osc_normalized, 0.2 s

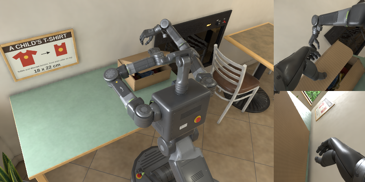R 704 -196 200, 24 15 -96, 33 91 23, 11, tips 15 33 125, 21 61 125, 4 58 126, -12 58 122, -27 61 109. L 470 -136 231, 38 -19 -91, -82 39 -42, 62, tips 15 -8 125, 21 -86 126, 4 -86 125, -13 -87 122, -28 -88 109. Base. Camera -514 648 1157, 59 -39 -71, -51 -86 4

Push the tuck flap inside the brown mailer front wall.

[0.088, 0.136, -0.095, -0.150, -0.035, 0.027, 0.97, 0.000, 0.019, 0.000, 0.000, -0.019, 0.000, 0.000, -0.027, 0.000, 0.000, -0.022, 0.000, 0.000, -0.018, 0.000, 0.000, 0.000, 0.000, 0.000, 0.000, 0.000, -0.30, 0.000, 0.000, 0.000, 0.000, 0.000, 0.000, 0.000, 0.000, 0.000, 0.000, 0.000, 0.000, 0.000, 0.000, 0.000, 0.000, 0.000, 0.000]
